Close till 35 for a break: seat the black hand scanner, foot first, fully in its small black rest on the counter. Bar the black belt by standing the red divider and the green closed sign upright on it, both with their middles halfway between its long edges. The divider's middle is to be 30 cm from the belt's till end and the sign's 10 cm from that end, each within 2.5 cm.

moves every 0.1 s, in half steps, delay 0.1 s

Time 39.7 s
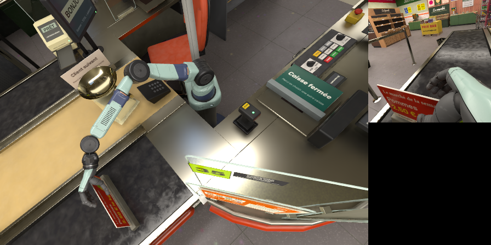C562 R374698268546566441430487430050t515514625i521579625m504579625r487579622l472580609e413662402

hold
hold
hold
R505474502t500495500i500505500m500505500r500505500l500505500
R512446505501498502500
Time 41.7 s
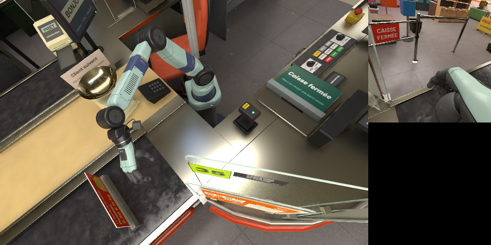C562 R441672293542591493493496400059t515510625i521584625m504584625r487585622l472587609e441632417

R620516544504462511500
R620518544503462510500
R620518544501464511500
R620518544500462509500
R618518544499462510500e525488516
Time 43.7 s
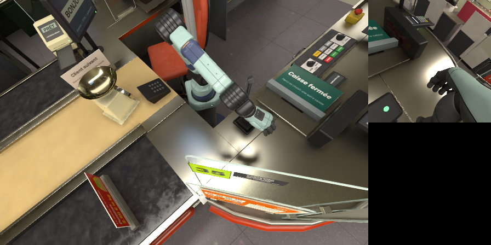C562 R551691343502599513592503461059t515510625i521584625m504584625r487585622l472587609e464623417

R611520564494464506500
R609520565495464507500
R610520567495464507500
R609518570493464508500
R607518574493466508500
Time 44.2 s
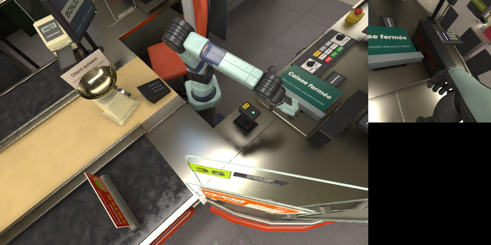C562 R576696358492599508599509489059t515510625i521584625m504584625r487585622l472587609e473625404

R605518575493466508500
R606518576493466508500e571524438
R605518579493466508500
R603518580494466510500
R602518581494468510500
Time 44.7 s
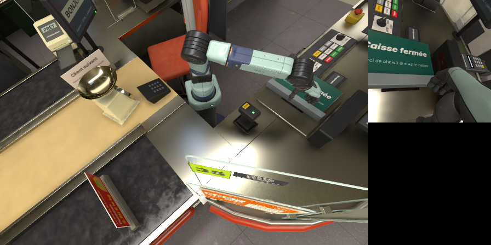C562 R601700376483599499597517516059t515510625i521584625m504584625r487585622l472587609e491630390

R600518582494468510500
R599520585493468508500
R597520586492468511500
R596522587492468511500
R594524588492468511500
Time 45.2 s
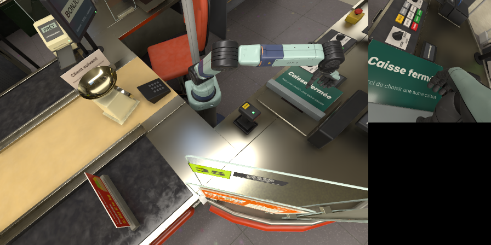C562 R624705396476596488588527540059t515510625i521584625m504584625r487585622l472587609e518639386

R590526585494470510500
R586528581494472510500
R574532571495476507500
R562536562495480507500
R544538547496486505500e562544521
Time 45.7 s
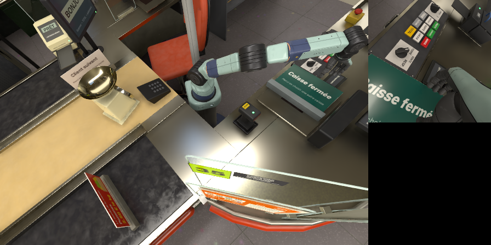C562 R642712413472593478575536556059t515510625i521584625m504584625r487585622l472587609e544652393

R531540531497490504500
R515526515
hold
R500502500
hold
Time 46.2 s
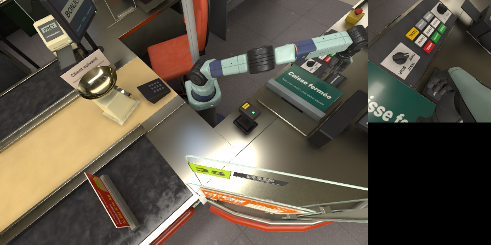C562 R646717417471593476571538559059t515510625i521584625m504584625r487585622l472587609e550657395

hold
R495524496
R492546493
R491560491
R492554493
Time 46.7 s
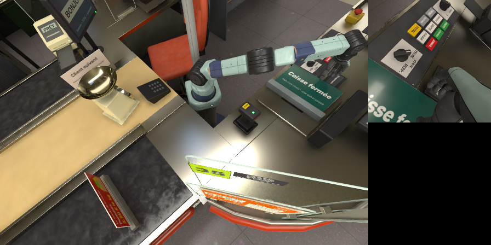C562 R645724416471593476571538559059t515510625i521584625m504584625r487585622l472587609e549657393

R491542491
R488530491
R479522482
R471518477
R471514477496500505500
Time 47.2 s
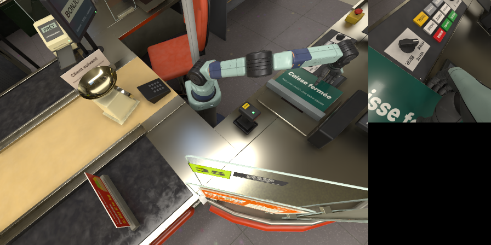C562 R641732413471593476571538559060t515510625i521584625m504584625r487585622l472587609e546657389

R480512484491500509500
R487510489489500513500
R487512489486500517500
R491508491487500518500
R496496497487500518500
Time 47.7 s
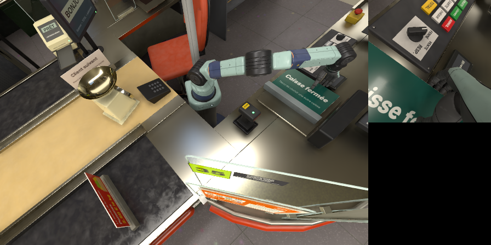C562 R637734410462587468567549555060t515510625i521585625m504584625r487585622l472587609e548657392

R498482496488500516500
R496470497487500514500
R494456494489500513500
R493450495489500513500
R489444492491500512500
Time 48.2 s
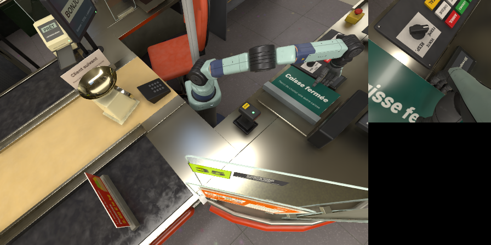C562 R636726408453579461561561550060t515510625i521585625m504584625r487585622l472587609e552657398

R488442491491500512500
R484436488491500512500i500499501
R483430486491500512500
R476422481490500510500e495486512
R471416477493500508500
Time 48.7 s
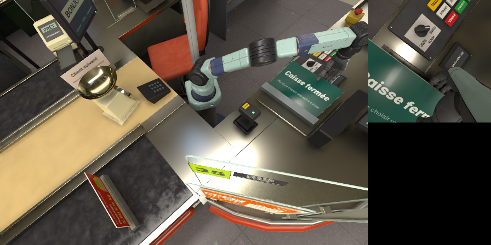C562 R632710405446571455555570545060t515509625i521585626m504584625r487585622l472587609e552654402

R457414467497500504500
R443416458503500496500i500500499
R429426455511500487500
R422438454518500479500
R425456459522500474500
